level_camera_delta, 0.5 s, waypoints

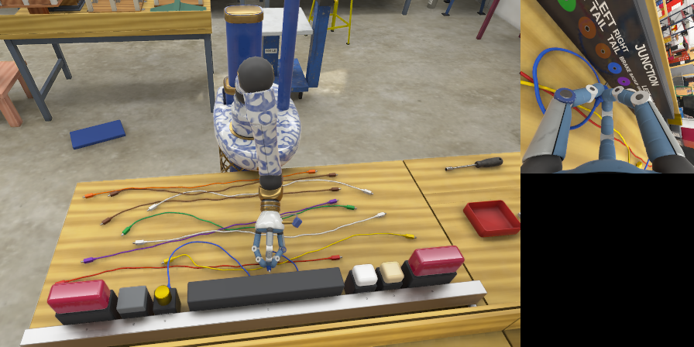R 45 905 522, -3 48 -88, -87 -44 -21, 2, tips 0 -14 146, 0 -1 139, -11 6 146. Base. Camera 962, 2 72 70, 100 -2 0

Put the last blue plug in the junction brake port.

R505496464512505502498t500511494i497499499m509488493 B500500500
